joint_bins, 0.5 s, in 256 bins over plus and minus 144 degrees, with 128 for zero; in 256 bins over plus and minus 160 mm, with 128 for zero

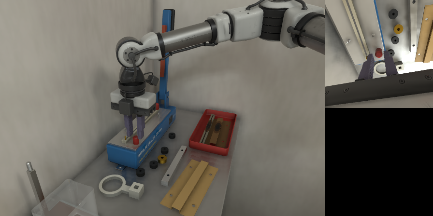R joints 37 103 -101 97 -79 77 125, 763 94 106, 0 0 -100, -93 -37 0, 24. Torso joints 688. Base. Camera 345 405 428, 64 -64 -43, -71 -71 0

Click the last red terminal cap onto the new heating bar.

128 127 127 128 127 127 128 20 128 128 128 128
